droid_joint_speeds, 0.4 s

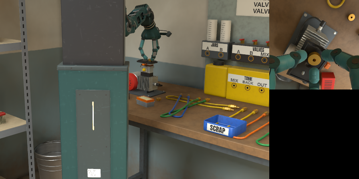R joints 21 24 85 -12 -70 -163, 535 -202 194, 0 0 -100, -78 62 0, 29, tips 0 -23 153, 20 12 153, -20 11 153. Torso joints 818. Base. Camera -1410 -169 505, 97 2 -24, 3 -100 1

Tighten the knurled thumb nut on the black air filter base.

[0.01, 0.00, -0.01, 0.02, 0.02, -0.02, 0.81, 0.000, 0.003, 0.001, -0.003, 0.000, 0.001, 0.002, -0.002, 0.002, 0.000, 0.000, 0.000, 0.000]
